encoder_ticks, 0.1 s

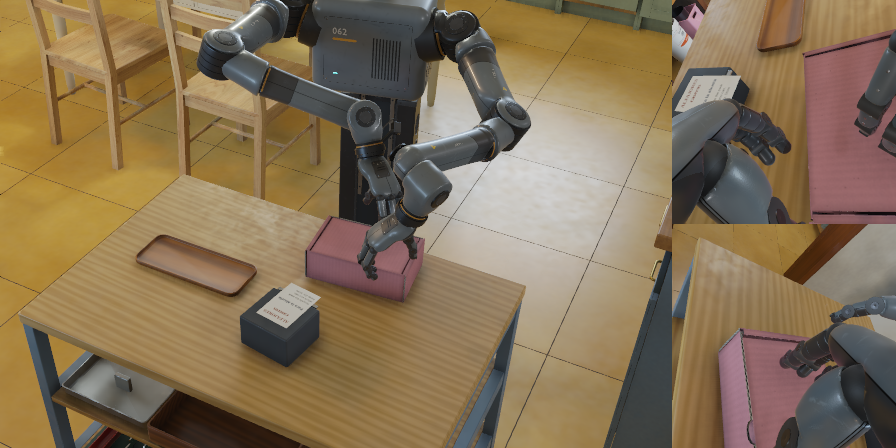R joints 89 36 -91 113 54 -59 65, 490 120 118, 0 -12 -99, 73 68 -8, 96, tips 17 -13 122, 29 102 125, 6 107 125, -18 107 121. L joints 60 42 -42 73 86 -87 -32, 639 172 121, -22 19 -96, -31 91 25, 70, tips 17 -3 124, 27 -90 125, 6 -90 125, -16 -90 121. Torso joints 682. Base. Camera 2045 381 1278, -78 -18 -60, -24 97 2
3059,2455,1009,3338,2660,1382,2785,96,17,-13,122,29,102,125,6,107,125,-18,107,121,2730,2527,1571,2882,3024,1053,1681,70,17,-3,124,27,-90,125,6,-90,125,-16,-90,121,682,0,0,2048

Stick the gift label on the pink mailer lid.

3061,2531,1023,3378,2714,1411,2697,90,17,-6,124,28,96,125,6,99,125,-17,99,121,2694,2539,1589,2948,2991,1130,1754,57,17,-11,124,26,-82,125,6,-82,125,-15,-82,121,682,0,0,2048
